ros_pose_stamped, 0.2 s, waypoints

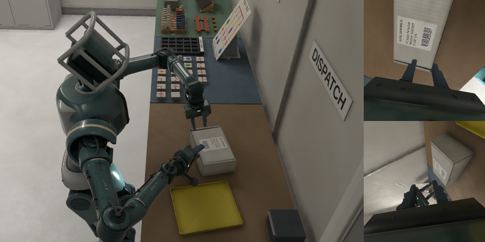R 440 -140 1091, 66 71 -24, -31 -4 -95, 40. L 473 69 1044, 16 2 -99, -98 -11 -16, 39. Base. Camera 241 -1133 2125, 10 75 -66, 99 -10 3
right_pose: {position: {x: 0.4400, y: -0.1402, z: 1.0915}, orientation: {x: -0.701, y: 0.362, z: -0.163, w: 0.593}}
right_gripper: {position: 0.0404}
left_pose: {position: {x: 0.4734, y: 0.0692, z: 1.0444}, orientation: {x: -0.743, y: 0.664, z: -0.053, w: 0.062}}
left_gripper: {position: 0.0389}
base: {forward: 0.0000, left: 0.0000, turn_left: 0.000}

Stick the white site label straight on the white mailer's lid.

right_pose: {position: {x: 0.4398, y: -0.1405, z: 1.0917}, orientation: {x: -0.700, y: 0.363, z: -0.162, w: 0.593}}
left_pose: {position: {x: 0.4398, y: 0.1569, z: 1.0666}, orientation: {x: -0.740, y: 0.661, z: -0.082, w: 0.097}}
left_gripper: {position: 0.0504}
base: {forward: 0.0004, left: -0.0003, turn_left: 0.000}
